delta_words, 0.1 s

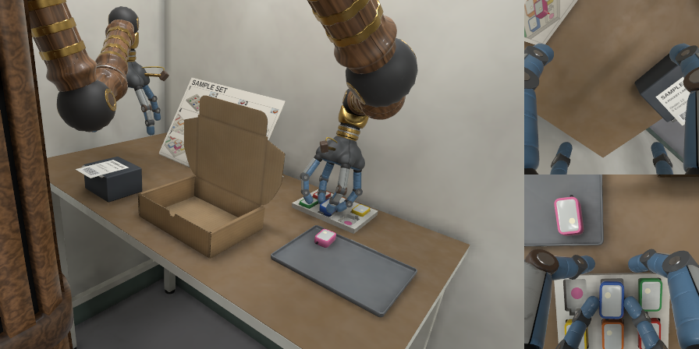R 216 467 966, -20 95 -25, -11 23 97, 69, tips 0 -45 179, 45 0 178, -4 44 178, -43 3 178. L -379 352 1182, 0 100 0, 79 0 -62, 195, tips 0 110 179, 110 0 179, 0 -110 179, -110 0 179. Base. Camera 1319, 3 38 92, 100 -9 0

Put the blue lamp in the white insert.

R left 3 up 15 near 7 cw 6 tipright 1 open 2t500500500i500500500m503502500r498499500 L right 0 tipaway 0 B500500500
